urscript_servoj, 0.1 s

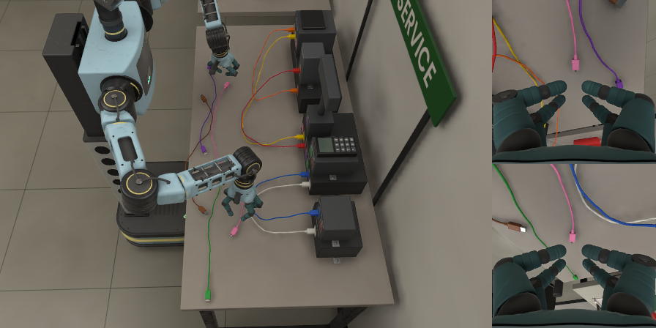R joints 85 77 -96 105 77 -92 54, 414 -431 102, -11 -24 -97, 91 -41 0, 17, tips 19 -17 109, 19 17 109, -19 21 131, -19 -21 131. L joints 91 52 -106 130 70 -89 51, 372 199 93, 12 23 -97, -88 48 0, 17, tips 19 17 109, 19 -16 109, -19 -21 131, -19 21 131. Torso joints 743. Base. Camera 415 -981 1270, 2 53 -85, 100 -3 1
servoj([1.4813, 1.3409, -1.6694, 1.8367, 1.3428, -1.6082, 0.9397]) # right
rq_move(215) # right
set_thumb([0.019, -0.017, 0.109]) # right
set_index([0.019, 0.017, 0.109]) # right
set_middle([-0.019, 0.021, 0.131]) # right
set_ring([-0.019, -0.021, 0.131]) # right
servoj([1.5810, 0.9101, -1.8532, 2.2762, 1.2297, -1.5614, 0.8973]) # left
rq_move(217) # left
set_thumb([0.019, 0.017, 0.109]) # left
set_index([0.019, -0.016, 0.109]) # left
set_middle([-0.019, -0.021, 0.131]) # left
set_ring([-0.019, 0.021, 0.131]) # left
set_torso([0.743])
set_base([0.000, 0.000, 0.0000])

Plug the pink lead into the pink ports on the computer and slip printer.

servoj([1.4397, 1.3425, -1.6832, 1.7955, 1.3422, -1.5628, 0.9969]) # right
set_ring([-0.019, -0.020, 0.130]) # right
servoj([1.5575, 0.9091, -1.8670, 2.2764, 1.2051, -1.5539, 0.9355]) # left
rq_move(216) # left
set_middle([-0.019, -0.022, 0.130]) # left
set_ring([-0.019, 0.022, 0.130]) # left
set_base([0.000, 0.000, -0.0001])
